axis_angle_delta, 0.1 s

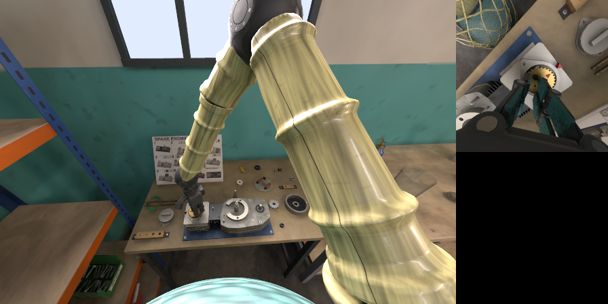R 546 106 928, 4 -5 -100, 85 52 1, 16. Camera 136 -7 1575, 79 -6 -61, -7 -100 0

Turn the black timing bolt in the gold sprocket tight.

position: 0.3 0.3 0.1; rotation: -0.04 0.00 1.00 12.5
